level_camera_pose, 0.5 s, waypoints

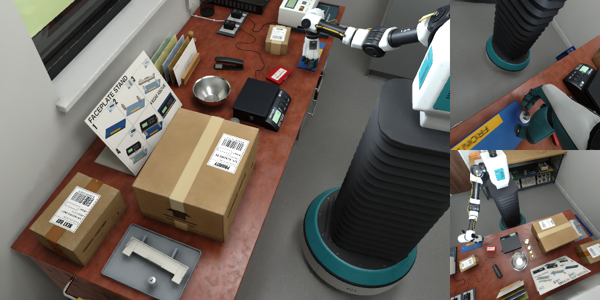R 404 1237 1505, -1 94 34, 2 34 -94, 38, tips 15 20 124, 23 73 125, 6 73 125, -9 40 66, -21 39 60. Base. Camera 1284, -1 79 62, 100 1 0
R601809626499594534502534406038t500500500i500500500m500500500r500500500l500500500 B500500500

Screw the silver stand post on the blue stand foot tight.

R601809626492594533522534409037t500502500i500498500m500497500
